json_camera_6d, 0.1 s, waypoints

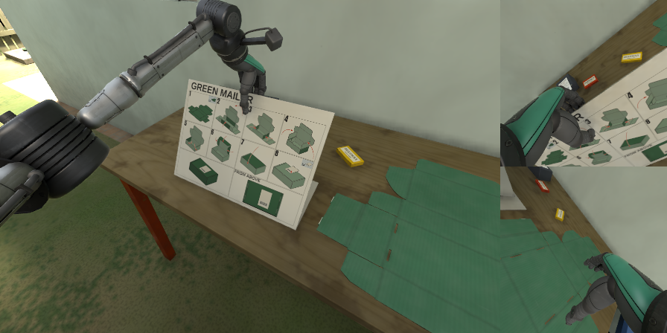R 501 117 352, 2 74 67, 14 -67 73, 96, tips 15 -12 123, 21 106 124, 4 106 125, -13 107 122, -28 104 102. L 4 -159 587, -3 79 62, -49 53 -69, 43, tips 15 -18 124, 21 -75 126, 4 -76 125, -12 -77 122, -27 -77 109. Base. Head 8 35. Camera 1299, -2 -74 -67
{"right": {"position": [0.501, 0.117, 0.352], "rotation": [-0.990, -0.081, 0.114, 0.139, -0.669, 0.730], "gripper": 0.096, "thumb": [0.015, -0.012, 0.123], "index": [0.021, 0.106, 0.124], "middle": [0.004, 0.106, 0.125], "ring": [-0.013, 0.107, 0.122], "little": [-0.028, 0.104, 0.102]}, "left": {"position": [0.004, -0.159, 0.587], "rotation": [0.868, 0.327, -0.373, -0.495, 0.526, -0.692], "gripper": 0.043, "thumb": [0.015, -0.018, 0.124], "index": [0.021, -0.075, 0.126], "middle": [0.004, -0.076, 0.125], "ring": [-0.012, -0.077, 0.122], "little": [-0.027, -0.077, 0.109]}, "base": [0.000, 0.000, 0.000], "head": [0.140, 0.612]}

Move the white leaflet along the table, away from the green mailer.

{"right": {"position": [0.501, 0.117, 0.351], "rotation": [-0.990, -0.081, 0.114, 0.139, -0.669, 0.730], "gripper": 0.096, "thumb": [0.015, -0.012, 0.123], "index": [0.021, 0.106, 0.124], "middle": [0.004, 0.106, 0.125], "ring": [-0.013, 0.107, 0.122], "little": [-0.028, 0.104, 0.102]}, "left": {"position": [0.004, -0.159, 0.587], "rotation": [0.868, 0.318, -0.380, -0.495, 0.523, -0.693], "gripper": 0.032, "thumb": [0.015, -0.022, 0.124], "index": [0.021, -0.068, 0.126], "middle": [0.004, -0.069, 0.125], "ring": [-0.012, -0.070, 0.122], "little": [-0.027, -0.070, 0.109]}, "base": [0.000, 0.000, 0.000], "head": [0.129, 0.614]}
